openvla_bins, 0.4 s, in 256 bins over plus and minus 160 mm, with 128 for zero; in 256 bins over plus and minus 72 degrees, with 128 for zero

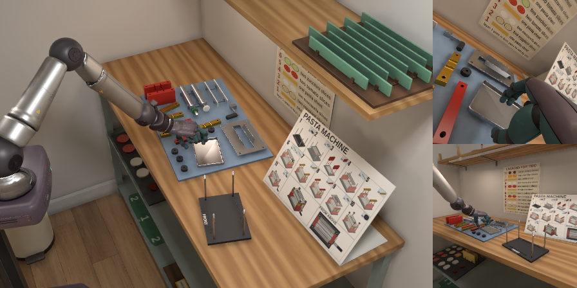R -82 -3 1898, 29 69 66, 94 -33 -7, 47, tips 15 15 124, 24 76 125, 6 80 125, -10 40 66, -22 39 59. Base. Camera 1290, -1 -76 -65

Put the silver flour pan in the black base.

128 128 128 128 128 128 52 128 137 128 128 120 128 128 121 128 128 128 128 128 128 128 128 128 128
